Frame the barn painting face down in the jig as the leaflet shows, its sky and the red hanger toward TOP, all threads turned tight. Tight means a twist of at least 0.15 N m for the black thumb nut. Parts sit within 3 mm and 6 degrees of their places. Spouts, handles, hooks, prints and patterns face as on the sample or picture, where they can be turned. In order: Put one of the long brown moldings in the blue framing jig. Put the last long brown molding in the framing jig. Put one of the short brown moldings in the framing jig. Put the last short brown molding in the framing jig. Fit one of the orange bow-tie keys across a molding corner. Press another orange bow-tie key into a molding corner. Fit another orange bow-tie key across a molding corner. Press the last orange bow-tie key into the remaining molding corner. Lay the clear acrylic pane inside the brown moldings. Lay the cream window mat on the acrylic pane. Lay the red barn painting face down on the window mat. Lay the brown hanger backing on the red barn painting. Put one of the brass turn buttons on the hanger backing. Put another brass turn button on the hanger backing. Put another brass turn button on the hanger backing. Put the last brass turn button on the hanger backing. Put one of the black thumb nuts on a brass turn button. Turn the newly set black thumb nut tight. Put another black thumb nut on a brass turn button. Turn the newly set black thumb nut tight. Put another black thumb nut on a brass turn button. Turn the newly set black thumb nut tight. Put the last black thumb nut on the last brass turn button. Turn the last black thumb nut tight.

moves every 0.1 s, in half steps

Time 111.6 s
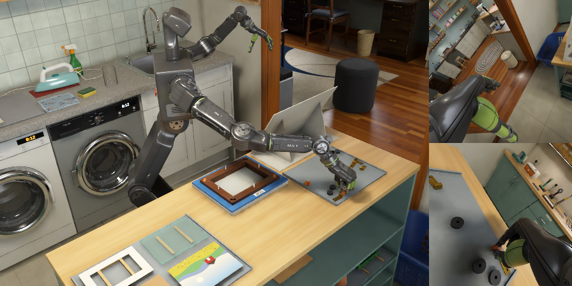C531 R614759584500600500593500462000t515537624i516555625m507544572r490540563l479539557e516701601 L556684804500600500401500487096t515512623i521394624m504394625r487393622l472396602e481685829

R496464502m500500497r500500497l501501497
R494434500500502500500m500500497r500500497
R488408498500504500500m500500497l500500498
R466406497504510500500t502512496m500500497r500500497l500500498
R428430492508522504500
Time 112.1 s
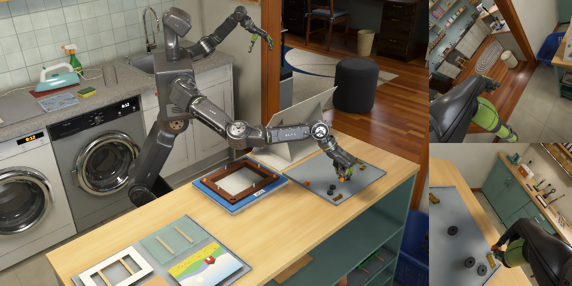C531 R612742584500600501591500459000t515538624i516555625m507544568r490540560l479540554e512696595 L556684804500600500401500487096t515512623i521394624m504394625r487393622l472396602e481685829

R398456489510532506500m500500497r500501497l500501498e424478432
R386472487510538506500e418470434
R382482487512538506500m500500497l500501498
R380486487514538506500m500501498r499501499
R382488487514538504500
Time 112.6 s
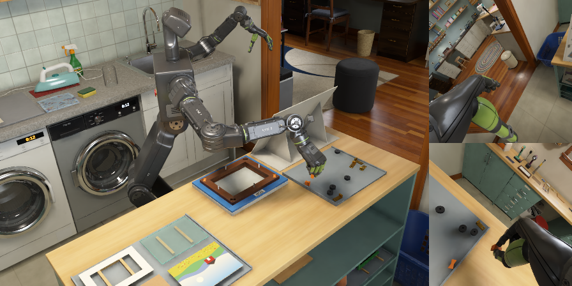C531 R579734581498599512570510430000t515537624i516555625m507544564r490542557l478541551e489687577 L556684804500600500401500487096t515512623i521394624m504394625r487393622l472396602e481685828

R380492487512538504500
R380494485514538502500m500500499r500502499l500501500
R380496485514540502500
R380500487514540502500
R378504487514538500500e412416506
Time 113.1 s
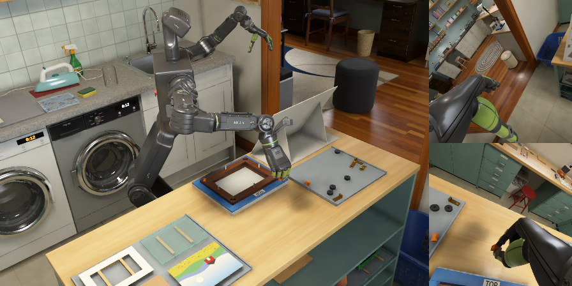C531 R548734577504597523542520411000t515537624i516555625m507545563r490543556l478542551e465665572 L556684804500600500401500487096t515512623i521394624m504394625r487393622l472396602e481685828

R378506487514538498500
R380508487512538498500
R380512487512538498500
R380514487512538496500
R386522489512536496500
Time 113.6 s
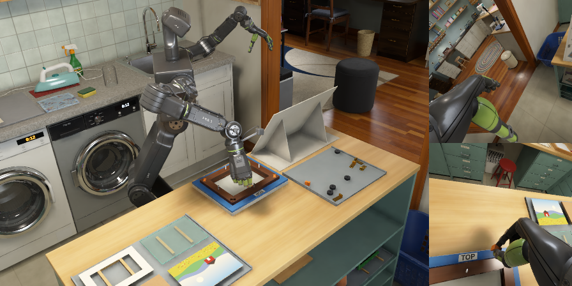C531 R516737574517594531509529405000t515537624i516555625m507545563r490543556l478542551e442646578 L556684804500600500401500487096t515512623i521394624m504394625r487393622l472396602e481685828

R396536491510532496500
R424544492506522498500e464498513
R462546495504510500500
R488534498502504500500
R498516500
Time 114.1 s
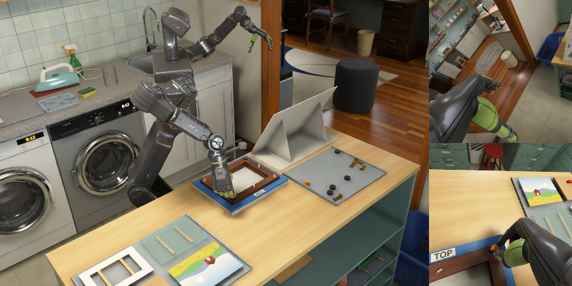C531 R503747573524592532496534406000t515537624i516555625m507545563r490543556l478542551e434645581 L556684804500600500401500487096t515512623i521394624m504394625r487393622l472396602e481685828

hold
hold
hold
hold
hold
R502498500
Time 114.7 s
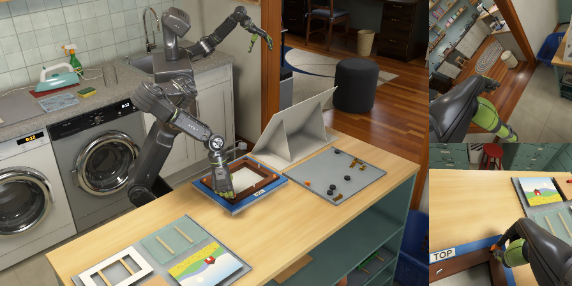C531 R504747573523592532496534406000t515537624i516555625m507545563r490543556l478542551e435646581 L556684804500600500401500487096t515512623i521394624m504394625r487393622l472396602e481685828

hold
hold
hold
R498502502496504504500t503512496
R498504504492510510500
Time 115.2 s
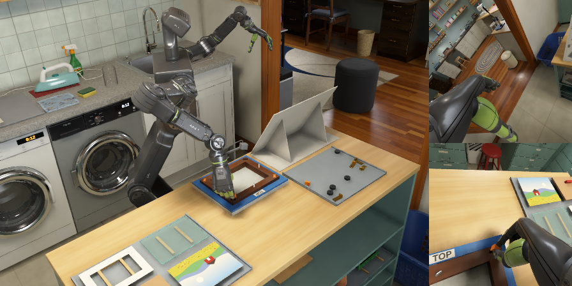C531 R504748573522593530494532405000t515537624i516555625m507545563r490543556l478542551e435646580 L556684804500600500401500487096t515512623i521394624m504394625r487393622l472396602e481685828

R498506506492512514500
R500506504
R500506504
hold
R498500500
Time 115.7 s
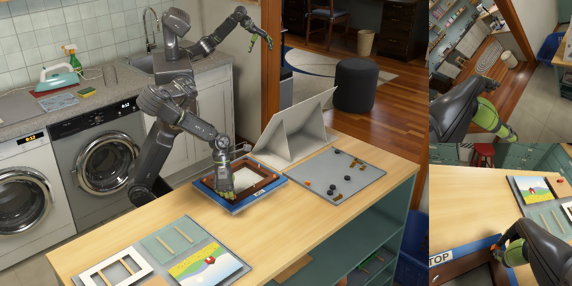C531 R504750573518595527488529405000t515537624i516555625m507545563r490543556l478542551e439648578 L556684804500600500401500487096t515512623i521394624m504394625r487393622l472396602e481685828

R498502500
hold
R498502500
hold
R498500502
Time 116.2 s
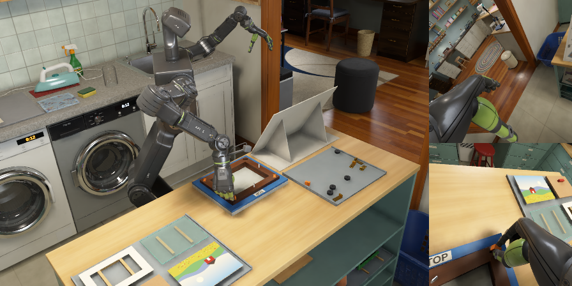C531 R504750573518595527488529405000t515537624i516555625m507545563r490543556l478542551e440648578 L556684804500600500401500487096t515512623i521394624m504394625r487393622l472396602e481685828

R498500502
R498502500
R500502500
R498498500
hold
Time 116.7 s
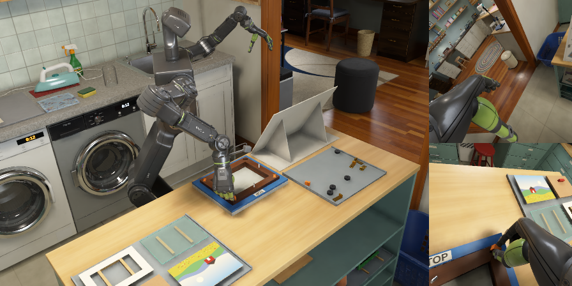C531 R503751573518595527488529405000t516537624i516555625m507545563r490543556l478542551e440649578 L556684804500600500401500487096t515512623i521394624m504394625r487393622l472396602e481685828

hold
hold
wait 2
R498496502500498498500
R498494504500496496500t502517494i503484493
R498494508500498496500t502518494i503483493
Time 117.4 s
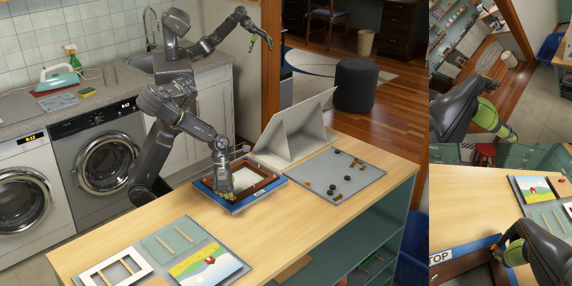C531 R503750574519594527490529405000t516537624i516555625m507545563r490543556l478542551e439648578 L556684804500600500401500487096t515512623i521394624m504394625r487393622l472396602e481685828

R498498510i503482493
R498502508t502518493
R498504504
R498504502
R498504500
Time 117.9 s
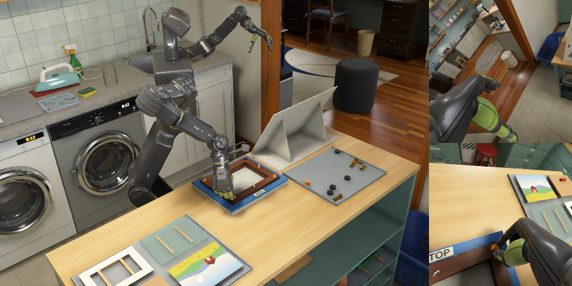C531 R503751575520594527490529405000t515538624i516555626m507545563r490543556l478542551e439648578 L556684804500600500401500487096t515512623i521394624m504394625r487393622l472396602e481685828

hold
R496498500
R496498500500500506500
R498498500502500512500
R502500500502500518500
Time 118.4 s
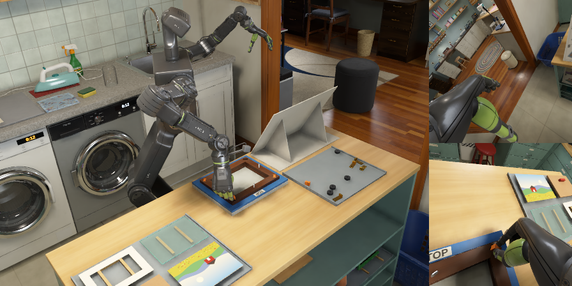C531 R503751575516595528489529405000t515538624i516555626m507545563r490543556l478542551e440649578 L556684804500600500401500487096t515512623i521394624m504394625r487393622l472396602e481685828

R504498500503500522500
R506498498503500524500
R504500498503500522500
R502498498502500512500
R500498496500500504500
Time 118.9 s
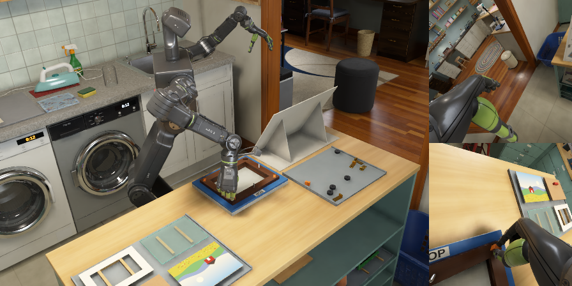C531 R504752574499596530484529406000t515538624i516555626m507545563r490543556l478542551e448651575 L556684804500600500401500487096t515512623i521394624m504394625r487393622l472396602e481685828

R498498496496500502500
R498498496492500502500
R498498498484500502500
R498500502478500503500
R498500504474500501500
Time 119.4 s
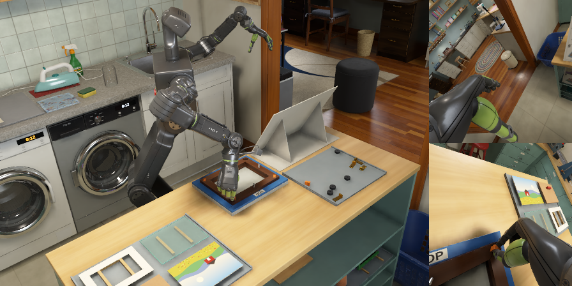C531 R504752574497598520483519403000t515537624i516554626m507545563r490543556l478542551e451653575 L556684804500600500401500487096t515512623i521394624m504394625r487393622l472396602e481685828

R498500506472500499500
R500500506470500501500
R500502506470500503500
R500502506474500503500t504517494i503482492
R500504506476500503500
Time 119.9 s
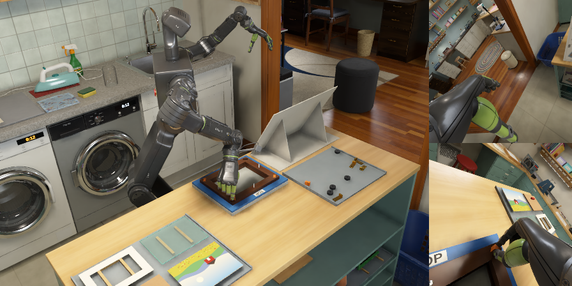C531 R504751575495600495483494402000t514538624i516554626m507545563r490543556l478542551e458658573 L556684804500600500401500487096t515512623i521394624m504394625r487393622l472396602e481685828

R500506506480500503500
R500506506484498500500
R498506502496496500500
R498508500508494500500
R498508498514498498500
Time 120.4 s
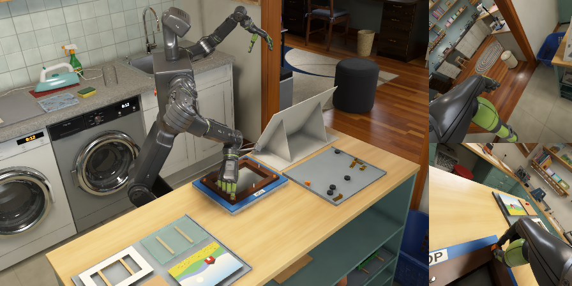C531 R504752576495599486485485402000t514539624i516555626m507545563r490543556l478542551e461662572 L556684804500600500401500487096t515512623i521394624m504394625r487393622l472396602e481685828

R498508498514504498500
R498508500510504498500
R500508502506502500500
Rt505515494
hold
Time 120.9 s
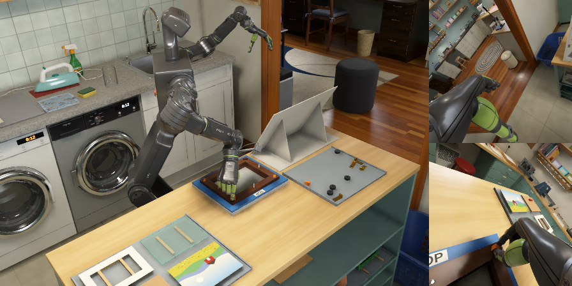C531 R504752576495600493483492402000t514539623i516556626m507545563r490543556l478542551e459660572 L556684804500600500401500487096t515512623i521394624m504394625r487393622l472396602e481685828

hold
R500504506496500500500
R500502510490500500500
R502502510
R502502508
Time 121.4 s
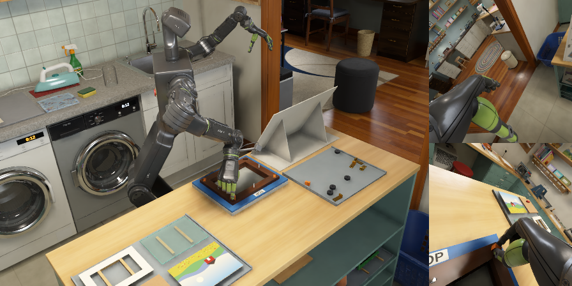C531 R504752576495599489483488402000t515539623i516556626m507545563r490543556l478542551e461662572 L556684804500600500401500487096t515512623i521394624m504394625r487393622l472396602e481685828

R500502504512498498500
R498502500522498497500
R496504496524500497500
R496504496518500498500
R498506498504500498500
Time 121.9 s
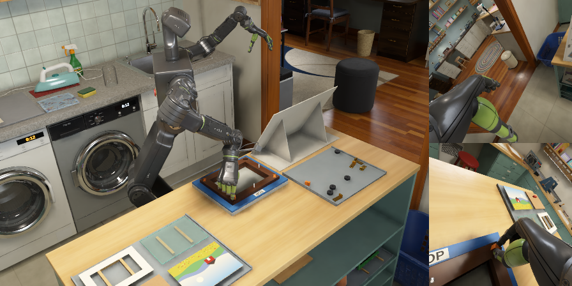C531 R504752576496600501483500401000t516539623i516555626m507545563r490543556l478542551e456656573 L556684804500600500401500487096t515512623i521394624m504394625r487393622l472396602e481685828

R500508502490500500500
hold
hold
hold
hold
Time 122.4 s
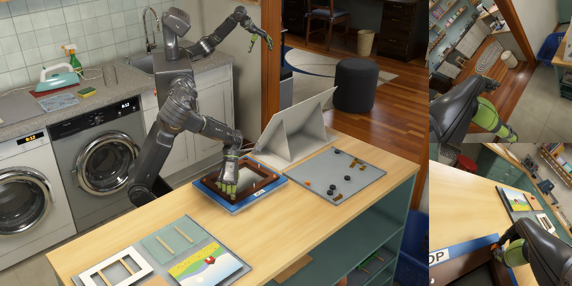C531 R504752576496600497483496401000t516539623i516555626m507545563r490543556l478542551e458658573 L556684804500600500401500487096t515512623i521394624m504394625r487393622l472396602e481685828

R498502500500494500500t504513496i503482492
R500498502498492500500
R500496502498504500500t503512496i503484493
R500496502500516500500t503513496i503486494
R500494500500506500500t502513496i502487495
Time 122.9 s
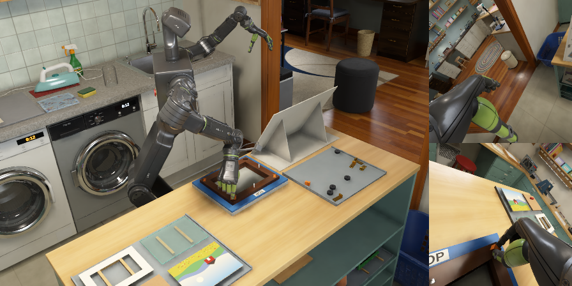C531 R504751576496600496481496402000t517537624i517554625m507545563r490543556l478542551e458659573 L556684804500600500401500487096t515512623i521394624m504394625r487393622l472396602e481685828

R498494500500490500500
R498492500500492500500
R496492502500502500500
R498494502
hold
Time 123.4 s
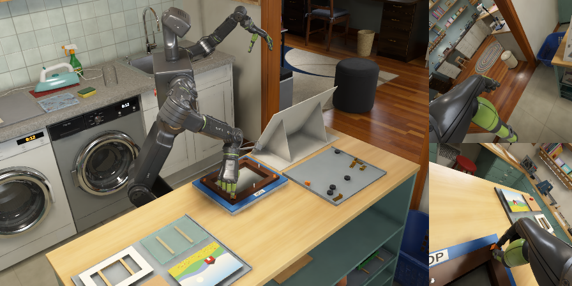C531 R504750576495600496483495402000t517537624i516554625m507545563r490543556l478542551e458658573 L556684804500600500401500487096t515512623i521394624m504394625r487393622l472396602e481685828

hold
R498474500502500498500
R498450498506500494500
R494444494520496483500t501512496i502487495e423446524
R490458490533490471500e393440537
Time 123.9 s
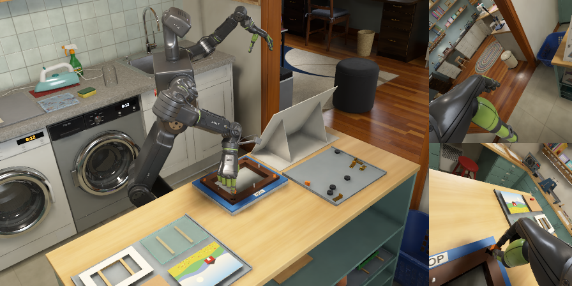C531 R504742575501600503484503401000t516537624i516554625m507545563r490543556l478542551e449651575 L556684804500600500401500487096t515512623i521394624m504394625r487393622l472396602e481685828

R488488488541488463500
R490516486541490465500
R496534490527494475500
R500540494514496488500
R502528500
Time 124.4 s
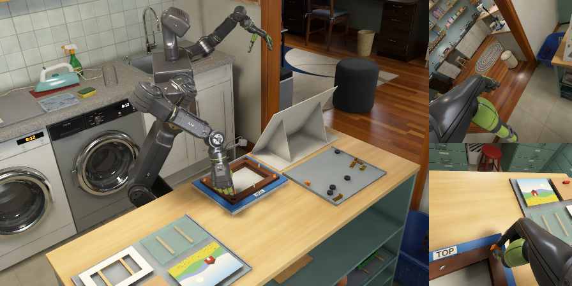C531 R503746574523592531496533406000t516537624i516554625m507545563r490543556l478542551e433646581 L555684804500600500401500487096t515512623i521394624m504394625r487393622l472396602e481685828

R500510500
hold
hold
hold
R498502500496502504500
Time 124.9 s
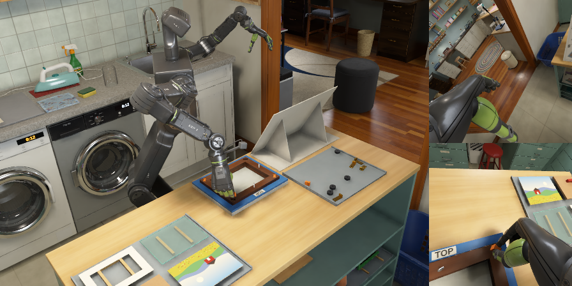C531 R504748574523592532496533406000t516537624i516554625m507545563r490543556l478542551e434647580 L556684804500600500401500487096t515512623i521394624m504394625r487393622l472396602e481685828

R498506498492504508500
R500508498492502510500
R500506500496502508500
R500504500
R498502500
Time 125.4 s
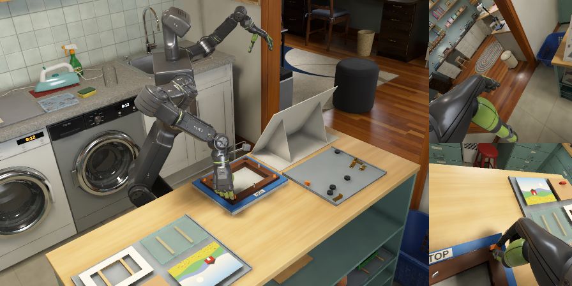C531 R503750574518595527492529405000t516537624i516554625m507545563r490543556l478542551e438649578 L556684804500600500401500487096t515512623i521394624m504394625r487393622l472396602e481685828

R496502500
R498502500
hold
R500500502
R498502502
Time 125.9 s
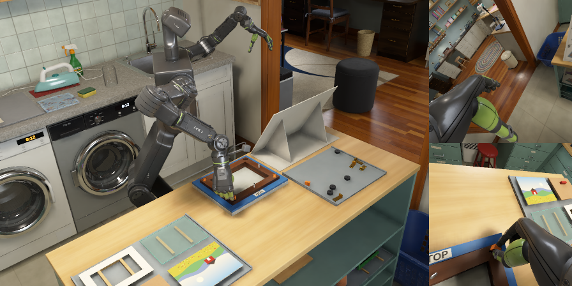C531 R503750573518595527492529405000t516537624i516554625m507545563r490543556l478542551e438649578 L556684804500600500401500487096t515512623i521394624m504394625r487393622l472396602e481685828

hold
R498500500
R498498500t500512497
hold
hold
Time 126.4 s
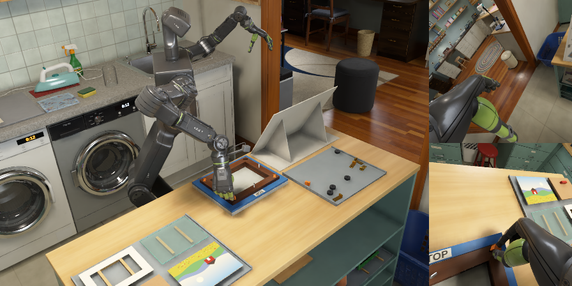C531 R503751574518595527492529405000t515536625i516554625m507545563r490543556l478542551e438649578 L556684804500600500401500487096t515512623i521394624m504394625r487393622l472396602e481685828

hold
hold
hold
R500496498502502500500t502515494i503485494
R500494500504502500500t502518493i503483492
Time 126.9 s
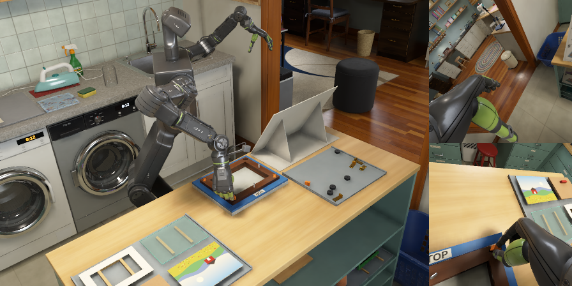C531 R503750573518594528491530405000t515537625i517554625m507545563r490543556l478542551e438649578 L556684804500600500401500487096t515512623i521394624m504394625r487393622l472396602e481685828

R500496504504502500500t502518493i503482492
R498498508
R498502508
R498504504t503514495i497485493
R500504502t508513496i496485493
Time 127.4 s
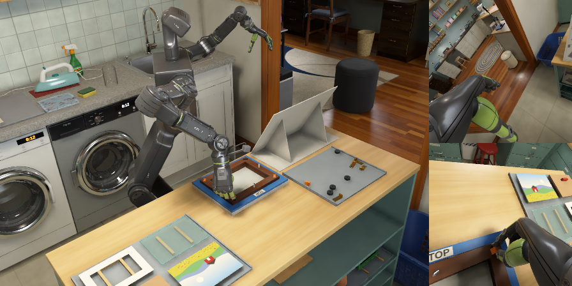C531 R503751575518594529490531405000t510540623i522552625m507545563r490543556l478542551e438649578 L556684804500600500401500487096t515512623i521394624m504394625r487393622l472396602e481685828

R498504500
Rt513516495
R494502500500500502500t513519493
R494502500500500506500
R496502500502500512500
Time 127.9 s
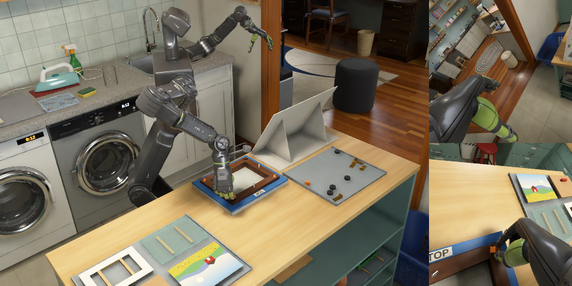C531 R503751574517594529490531405000t512536624i519551625m507545563r490543556l478542551e439649578 L556684804500600500401500487096t515512623i521394624m504394625r487393622l472396602e481685828

R500504500502500518500
R502502500503500522500t512520493
R506502500503500524500
R506502500505500524500
R502502498
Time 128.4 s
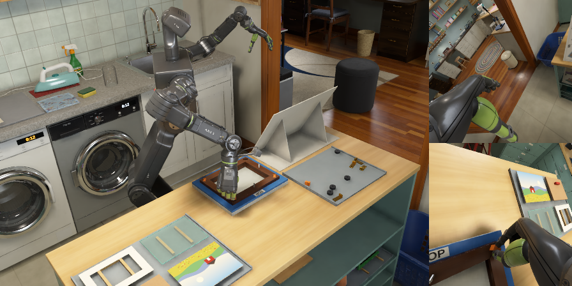C531 R504751574498595532484531406000t517535625i518552625m507545563r490543556l478542551e447652575 L556684804500600500401500487096t515512623i521394624m504394625r487393622l472396602e481685828

R500500496500500506500
R498498496496500502500t503521492i501485493
R498498498492500500500
R498500502484500502500t499516495i501491497
R498500504478500503500t499516494i502490496
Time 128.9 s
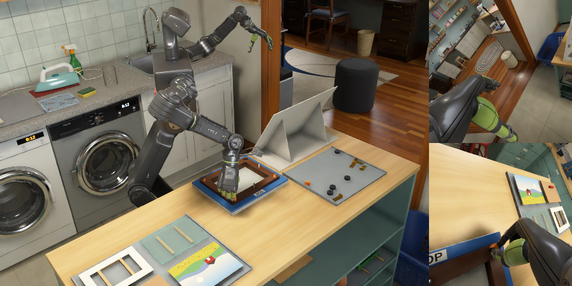C531 R504751573496597524483523404000t520536625i516553625m507545563r490543556l478542551e449653575 L556684804500600500401500487096t515512623i521394624m504394625r487393622l472396602e481685828

R498500508474500501500t499517494i502488495
R498500510472500501500t500518493i503485494
R498502508472500503500t500519493i503483493
R498502508472500503500
R500502508474500503500
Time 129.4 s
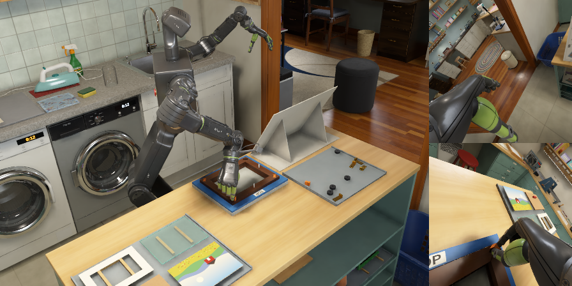C531 R504752574494600499483498401000t519537624i516554625m507545563r490543556l478542551e456657573 L556684804500600500401500487096t515512623i521394624m504394625r487393622l472396602e481685828

R500502510476500503500t499519493
R500504510480500503500
R498504508486500502500
R498506504498496500500
R498506500508494498500
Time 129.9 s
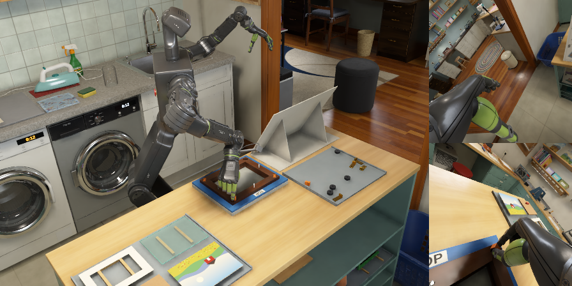C531 R504752575494599487485486402000t518538624i516555626m507545563r490543556l478542551e461663572 L556684804500600500401500487096t515512623i521394624m504394625r487393622l472396602e481685828

R496506500514498498500
R498506500516504500500
R498506500
Rt500518493i504481492
hold
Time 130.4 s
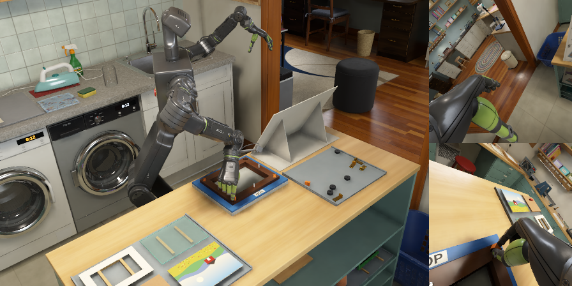C531 R504752575494600495483494402000t517538624i516554626m507545563r490543556l478542551e459660572 L556684804500600500401500487096t515512623i521394624m504394625r487393622l472396602e481685828

hold
R496504508496500500500
R496502512492500500500
R496500510494500502500
R496500508500500500500
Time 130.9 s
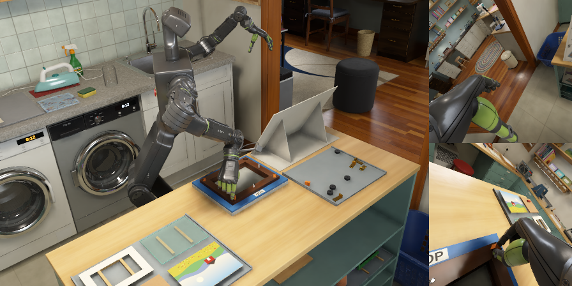C531 R504752576494599490483489402000t516538624i516555626m507545563r490543556l478542551e460661572 L556684804500600500401500487096t515512623i521394624m504394625r487393622l472396602e481685828

R498500502512500500500
R498500498522500497500
R498500496522500497500
R498502496516500498500
R498504498502500500500t500517493
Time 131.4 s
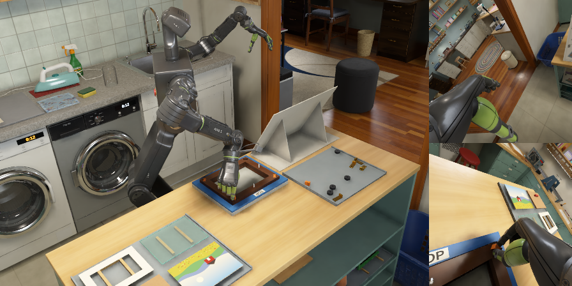C531 R504752576495600504483503401000t516538624i516554626m507545563r490543556l478542551e456657573 L556684804500600500401500487096t515512623i521394624m504394625r487393622l472396602e481685828

R500504500492500500500
R500504500492500500500
R498504500496500500500
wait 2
R498498500
hold
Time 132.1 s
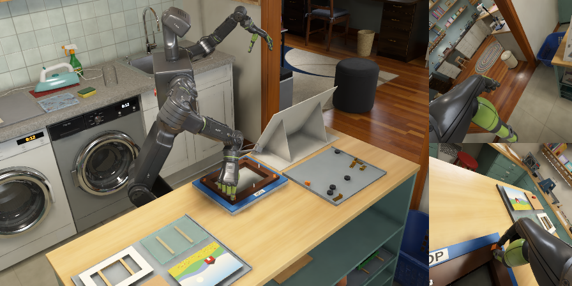C531 R504752576495600499483498401000t515537624i516554626m507545563r490543556l478542551e457658573 L556684804500600500401500487096t515512623i521394624m504394625r487393622l472396602e481685828

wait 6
Rt501513496i502487495
Rt500504499i500496499
Rt500499500i500501500
Rt500497500i500503500
Rt500495500i499506500m500500501
Rt500493499i499509499m500500502r500500503l500500503
Rt500496500i499507500m500499507r500498506l501498505
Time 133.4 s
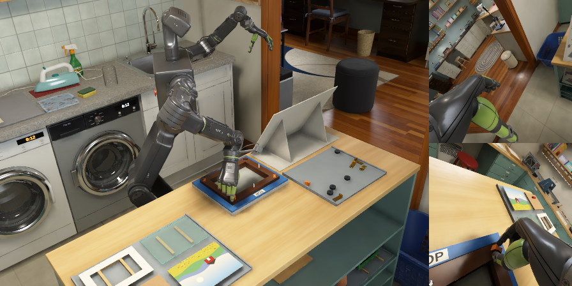C531 R504752575495600499483498401006t515532624i516560626m507545564r490543557l478542552e457658573 L556684804500600500401500487096t515512623i521394624m504394625r487393622l472396602e481685828

Ri499503500m500499505r500496505l500499503
Rm500498505r500498505l501498504
Rt500501500i500499500m500499504r500501503l501499504
R498496500500500498500r500501503l501499503
R498488500500500494500r500500502l500500502
